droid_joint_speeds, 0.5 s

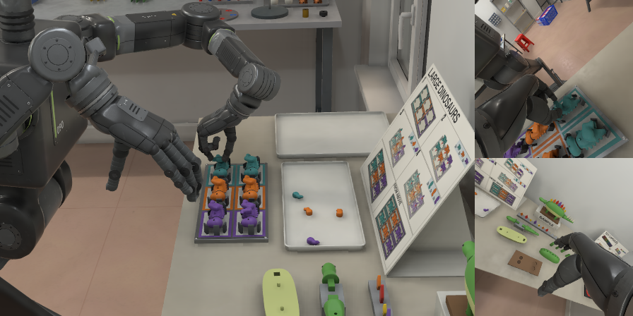R joints 93 89 -47 120 -88 94 -149, 356 -398 334, 0 0 -100, 100 0 0, 96, tips 15 -12 123, 21 106 124, 4 106 125, -13 107 122, -28 104 102. L joints 88 44 -96 102 114 -104 -123, 344 213 65, -1 2 -100, 100 -8 -1, 9, tips 15 -30 124, 15 -63 125, 7 -44 71, -10 -41 63, -21 -39 57. Torso joints 259. Base. Camera 599 -1266 827, -12 88 -46, 99 12 -4

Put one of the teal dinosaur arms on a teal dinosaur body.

[0.00, 0.00, 0.00, 0.00, 0.00, 0.00, 0.00, 0.00, 0.000, 0.000, 0.000, 0.000, 0.000, 0.000, 0.000, 0.000, 0.000, 0.000, 0.000, 0.000, 0.000, 0.000, 0.000, -0.03, 0.00, -0.01, -0.01, -0.03, 0.02, -0.01, 1.00, 0.000, 0.000, 0.000, 0.000, 0.000, 0.000, 0.000, 0.000, 0.000, 0.000, 0.000, 0.000, 0.000, 0.000, 0.000, 0.000, 0.000, 0.000, 0.000]
